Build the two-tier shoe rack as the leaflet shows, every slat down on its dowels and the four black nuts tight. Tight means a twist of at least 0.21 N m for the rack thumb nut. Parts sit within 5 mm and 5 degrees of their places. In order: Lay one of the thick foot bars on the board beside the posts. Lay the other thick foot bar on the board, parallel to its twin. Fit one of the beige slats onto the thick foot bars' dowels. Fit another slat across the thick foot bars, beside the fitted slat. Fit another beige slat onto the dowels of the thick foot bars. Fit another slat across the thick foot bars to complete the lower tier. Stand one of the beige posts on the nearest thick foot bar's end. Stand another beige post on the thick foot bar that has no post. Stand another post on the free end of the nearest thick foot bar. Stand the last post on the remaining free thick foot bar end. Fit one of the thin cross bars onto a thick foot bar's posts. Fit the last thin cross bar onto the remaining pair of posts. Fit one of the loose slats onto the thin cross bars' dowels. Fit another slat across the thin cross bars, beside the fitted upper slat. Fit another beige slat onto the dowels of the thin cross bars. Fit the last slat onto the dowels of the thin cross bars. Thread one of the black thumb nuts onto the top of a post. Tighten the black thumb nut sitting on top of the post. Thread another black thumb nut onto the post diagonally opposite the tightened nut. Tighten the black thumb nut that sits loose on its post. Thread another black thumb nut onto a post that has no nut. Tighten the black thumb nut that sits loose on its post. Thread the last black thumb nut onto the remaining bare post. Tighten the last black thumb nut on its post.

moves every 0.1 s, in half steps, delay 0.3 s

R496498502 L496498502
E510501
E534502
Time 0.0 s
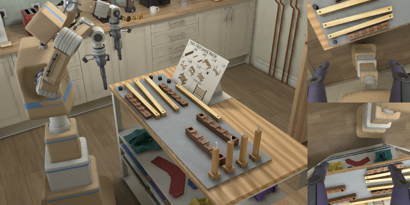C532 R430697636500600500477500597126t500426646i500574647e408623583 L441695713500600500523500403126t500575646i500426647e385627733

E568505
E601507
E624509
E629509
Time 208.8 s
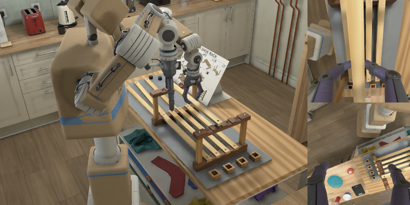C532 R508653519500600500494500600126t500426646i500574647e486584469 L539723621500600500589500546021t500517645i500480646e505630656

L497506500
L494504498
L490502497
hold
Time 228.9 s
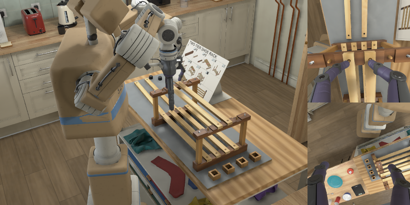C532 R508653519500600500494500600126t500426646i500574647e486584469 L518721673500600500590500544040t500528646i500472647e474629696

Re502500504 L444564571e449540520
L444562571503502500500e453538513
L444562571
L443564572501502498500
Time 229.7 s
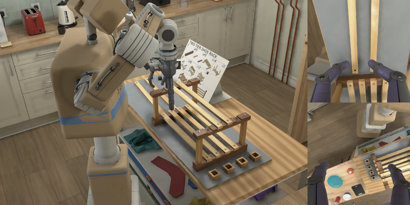C532 R508653519500600500494500600126t500426646i500574647e486584469 L494746706499600500591501541040t500528646i500472647e452642706

L461542551
L473526530
L487510513
hold
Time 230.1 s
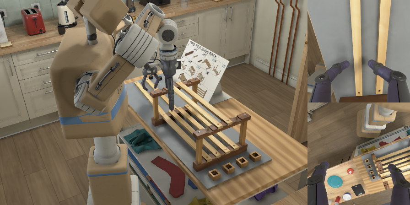C532 R508653519500600500494500600126t500426646i500574647e486584469 L484759721499600499591501541040t500528646i500472647e450647706

L497496497
hold
L498502496
L500516497
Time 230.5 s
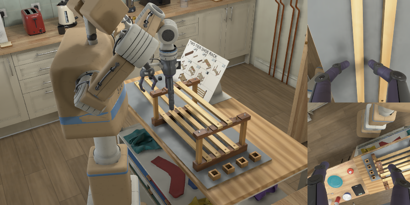C532 R508653519500600500494500600126t500426646i500574647e486584469 L480763725500600500592500540040t500528646i500472647e450650705

L500534497
L500552497
L498556496
L498544496
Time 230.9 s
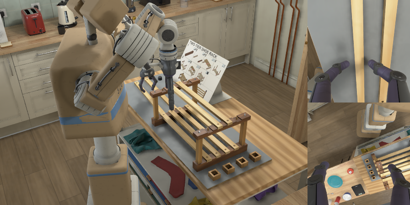C532 R508653519500600500494500600126t500426646i500574647e486584469 L480765725500600500592500540040t500528646i500472647e451651705

L498528496
hold
hold
hold
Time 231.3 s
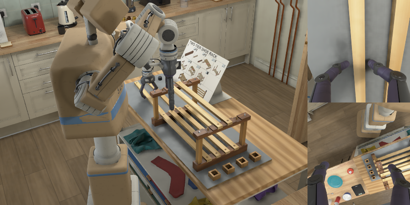C532 R508653519500600500494500600126t500426646i500574647e486584469 L480775725499600499592501540040t500528646i500472647e457659701

hold
L498498499t500496500i500505500
hold
Lt500496500
Lt500496500i500505500
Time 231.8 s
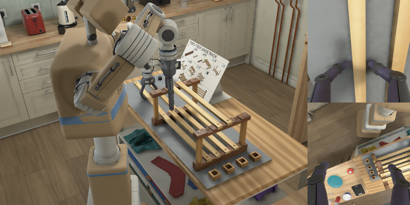C532 R508653519500600500494500600126t500426646i500574647e486584469 L480777725500600500591501540039t500528646i500472646e457661700

Lt500496500i500505500
Lt500501500i500502500
Lt500491497i500516495
Lt500478491i500535485
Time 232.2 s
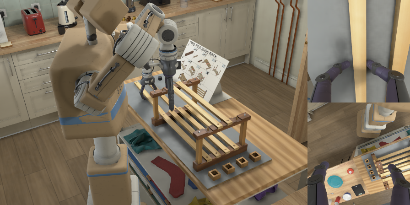C532 R508653519500600500494500600126t500426646i500574647e486584469 L480777725499600499591501541034t500524646i500474647e457661700

Lt500468484i500546473
Li500542475
L497492497t500469484i500542475
L498480499
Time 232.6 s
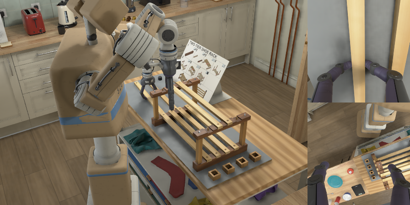C532 R508653519500600500494500600126t500426646i500574647e486584469 L481778725500600500591500540022t500519645i500480645e458661700

L503460500
L510436503t500470484
L519416508
L530402514
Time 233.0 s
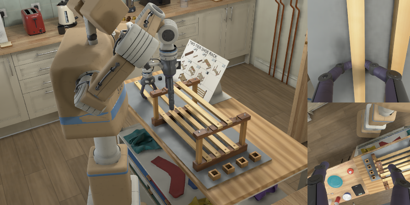C532 R508653519500600500494500600126t500426646i500574647e486584469 L481776725500600500592500540021t500518644i500481645e457660701

L534396518
L539394519
L539394519
L542392519499498502500
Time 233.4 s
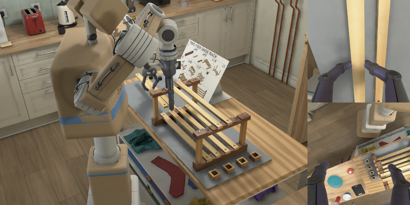C532 R508653519500600500494500600126t500426646i500574647e486584469 L485761727500600500592500540021t500518644i500480645e453650705

L540392518
L540392515
L540398499e546458486
L542412468
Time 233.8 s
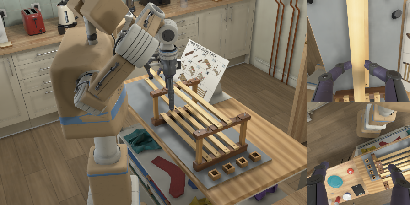C532 R508653519500600500494500600126t500426646i500574647e486584469 L493739732500600500591500541021t500518644i500480645e453642705

L547436437502498501500
L550468414
L555488403500498500500e533486486
L556498401e541488482
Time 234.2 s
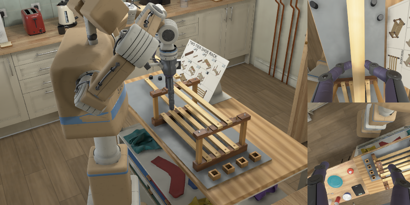C532 R508653519500600500494500600126t500426646i500574647e486584469 L502719732500600499591500541021t500518644i500480645e459634703

L559500398e553482474
L554502400499498502500
L556500398
L554502400498498499500
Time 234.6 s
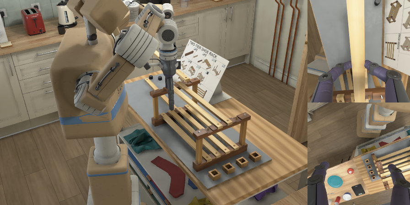C532 R508653519500600500494500600126t500426646i500574647e486584469 L513715716500600500591500542021t500518644i500480645e464631701

L553502401
L556502401498498499500
L557500399
L556500401498498499500e567498431
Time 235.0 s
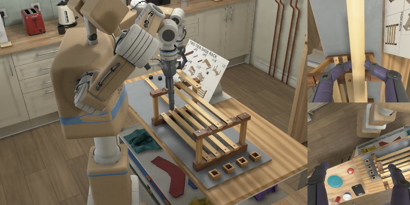C532 R508653519500600500494500600126t500426646i500574647e486584469 L527716693499600500590500543021t500518644i500480645e476629694

L556500401e565490421
L556500398500498500500
L553500401
L556500398
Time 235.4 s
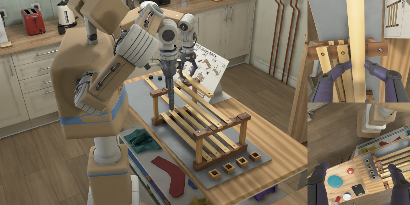C532 R508653519500600500494500600126t500426646i500574647e486584469 L539718672500600500590500545021t500518644i500480645e490630683

L555502403500498497500
L552504408
L542506421501498498500
L530508442
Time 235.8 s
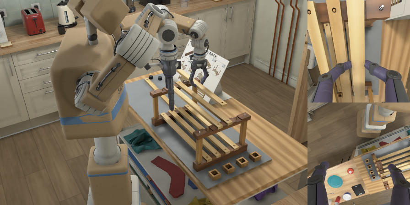C532 R508653519500600500494500600126t500426646i500574647e486584469 L551719651499600500589501545021t500518644i500480645e502630663

L517506464
L504502485500500497500
hold
hold
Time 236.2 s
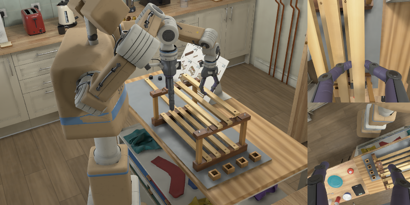C532 R509653518500600500494500600126t500426646i500574647e486584469 L561721635499600500588501547021t500518644i500480645e508637638

hold
hold
hold
L490496500
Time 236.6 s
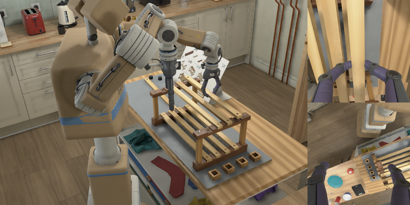C532 R508653518500600500494500600126t500426646i500574647e486584469 L563721633500600500588500547021t500518644i500480645e508638635

L489496501
hold
hold
L492496501
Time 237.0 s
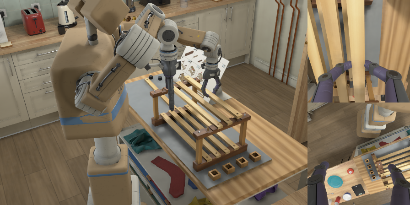C532 R508653518500600500494500600126t500426646i500574647e486584469 L563721633500600500588500547021t500518644i500480645e508638635

hold
L493500502
L493504505
L493506505
L493506502
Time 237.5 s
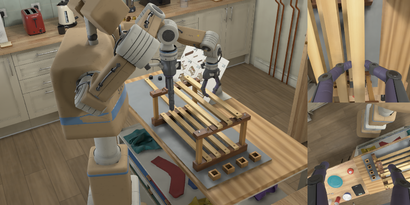C532 R508653518500600500494500600126t500426646i500574647e486584469 L563721633500600500588500547021t500518644i500480645e508638636

L492506501
L492504501
L492504501
L492504501
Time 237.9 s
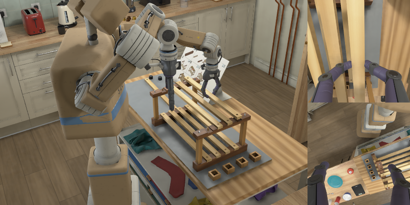C532 R508653518500600500494500600126t500426646i500574647e486584469 L563723633500600500588500547021t500518644i500480645e508639635

L496504502
L499502504
L496500502
L488498498
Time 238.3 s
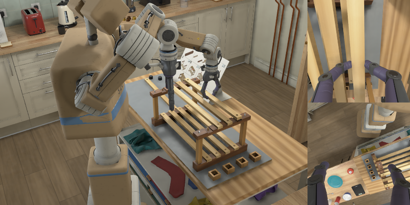C532 R508653518500600500494500600126t500426646i500574647e486584469 L563725634500600500588500547021t500518644i500480645e508640635

L484498497
L483496496
L486498499
L493498502
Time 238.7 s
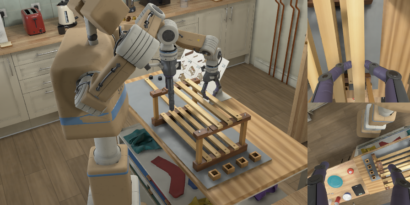C532 R508653518500600500494500600126t500426646i500574647e486584469 L563726634500600500588500547021t500518644i500480645e508642634

L499500504
L502498504
L496500502
L490500500
